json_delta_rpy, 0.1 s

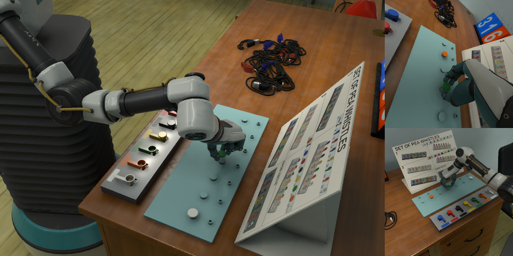R 604 -318 43, 4 4 -100, 64 76 6, 18, tips 15 31 124, 24 64 125, 6 64 125, -9 40 63, -21 39 56. Camera 570 -971 701, -5 75 -66, 100 7 0

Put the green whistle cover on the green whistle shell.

{"arm": {"position": {"x": -18.1, "y": 0.4, "z": 4.6}, "rotation": {"roll": 0.0, "pitch": 0.0, "yaw": 1.9}, "grip": 0.04, "ring": {"ring_x": -0.4, "ring_y": 0.4, "ring_z": -1.2}}}
